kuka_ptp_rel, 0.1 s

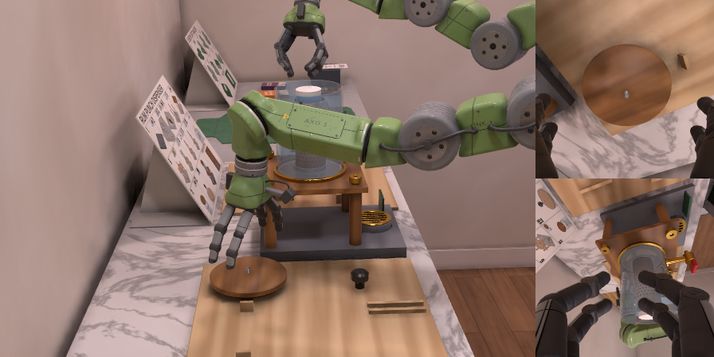R joints 24 52 52 5 106 -158 -114, 633 -293 341, 5 57 -82, -100 9 1, 31, tips 19 -24 146, 18 23 146, -18 24 146, -18 -24 147. L joints -8 39 23 38 39 -114 -64, 680 106 93, 10 -4 -99, 34 94 0, 126, tips 19 87 138, 18 -87 138, -18 -87 138, -18 87 138. Torso joints 825. Base. Camera 388 1346 697, 18 -92 -35, -98 -18 -4

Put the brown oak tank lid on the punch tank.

R: GRIP(31.4)
L: PTP_REL {A1 0.09, A2 0.35, A3 -1.37, A4 -0.37, A5 -1.00, A6 1.98, A7 -1.14}
